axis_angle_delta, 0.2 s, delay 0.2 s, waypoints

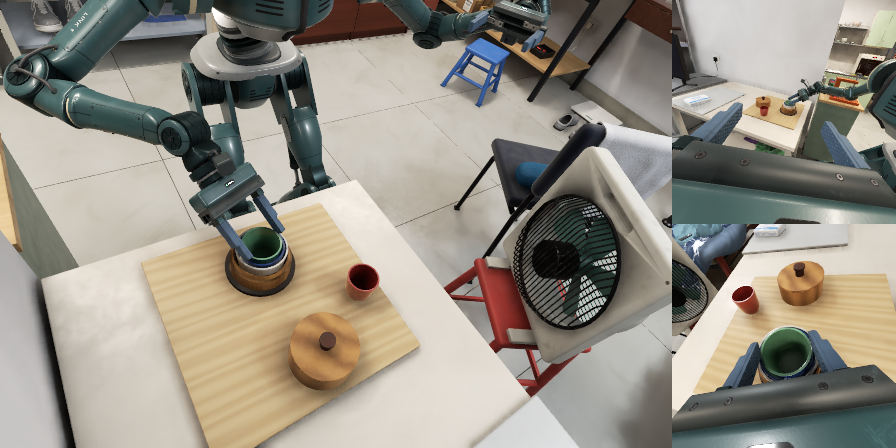R 514 -258 95, 77 29 -57, 35 -94 0, 67. L 390 333 325, 31 -95 -7, -95 -31 -10, 110. Base. Camera 858 -447 639, -45 46 -77, 53 83 19

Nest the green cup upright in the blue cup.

right position: 0.0 0.0 -0.1; rotation: -0.56 0.58 0.59 0.1; gripper: 7.4
left position: 0.0 0.0 0.0
base: 0.0 0.0 0.0
